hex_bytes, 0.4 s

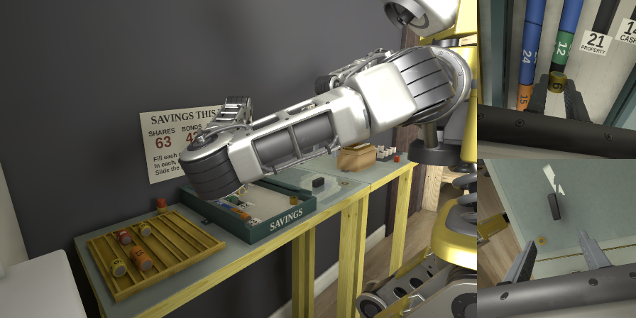R 273 211 841, 0 100 0, -65 0 76, 61. L -11 253 673, -4 100 6, 77 -1 64, 24. Base. Camera 1125, -1 25 97, 100 5 0

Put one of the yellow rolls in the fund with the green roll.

80080080080080080072081080C86D81281681CFF9800800800
